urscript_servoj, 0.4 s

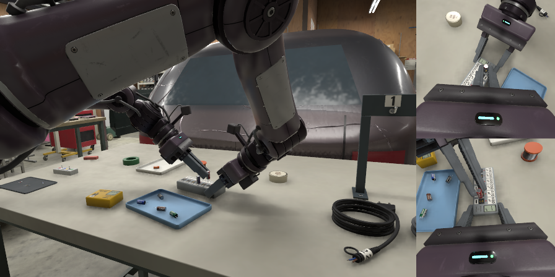R joints -51 135 7 82 23 51 -89, 585 -283 19, 19 72 -67, 97 -26 0, 55. L joints 94 -4 -94 60 -43 14 84, 580 -249 62, 16 -69 -71, -98 -22 0, 9. Torso joints 599. Camera -19 -510 275, 91 37 -19, 37 -93 -3
servoj([-0.8962, 2.3626, 0.1240, 1.4387, 0.3927, 0.8883, -1.5485]) # right
rq_move(128) # right
servoj([1.6410, -0.0612, -1.6351, 1.0427, -0.7591, 0.2373, 1.4617]) # left
rq_move(234) # left
set_torso([0.599])

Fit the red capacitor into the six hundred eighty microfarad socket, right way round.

servoj([-0.9011, 2.3625, 0.1272, 1.4364, 0.3927, 0.8894, -1.5467]) # right
rq_move(152) # right
servoj([1.6424, -0.0843, -1.6498, 0.9958, -0.7642, 0.2894, 1.4260]) # left
rq_move(255) # left
